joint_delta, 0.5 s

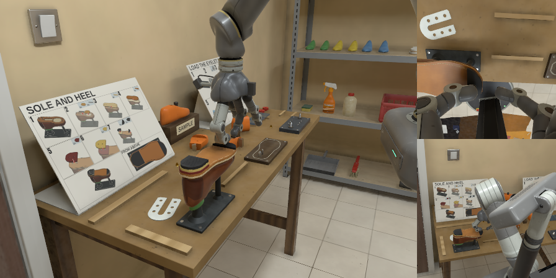R joints -37 31 -53 119 21 55 51, 515 -62 161, 0 0 -100, -22 -98 0, 28, tips 0 -27 158, 30 125 157, 0 24 160, -30 124 157. Torso joints 780. Base. Camera 327 727 471, 28 -89 -36, -96 -29 -2

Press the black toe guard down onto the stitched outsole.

R517517519503527480489501t500500500i500500500m500500500r500500500 B500500500
